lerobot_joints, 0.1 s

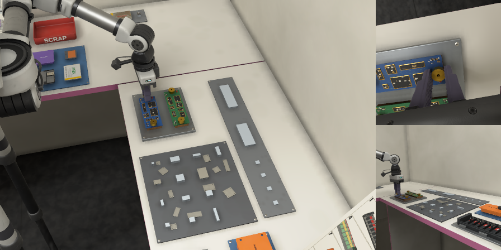R joints -87 103 107 123 88 69 148, 592 195 36, -1 0 -100, 2 100 0, 20. Torso joints 663. Base. Camera 389 -861 1018, 21 65 -73, 95 -32 0
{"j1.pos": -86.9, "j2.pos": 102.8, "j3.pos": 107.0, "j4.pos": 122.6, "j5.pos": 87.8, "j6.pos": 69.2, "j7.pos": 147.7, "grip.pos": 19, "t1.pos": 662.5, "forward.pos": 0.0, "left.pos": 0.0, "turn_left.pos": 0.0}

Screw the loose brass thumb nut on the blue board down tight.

{"j1.pos": -86.8, "j2.pos": 102.8, "j3.pos": 106.9, "j4.pos": 122.5, "j5.pos": 87.6, "j6.pos": 69.3, "j7.pos": 147.8, "grip.pos": 32, "t1.pos": 662.6, "forward.pos": 0.0, "left.pos": 0.0, "turn_left.pos": 0.0}
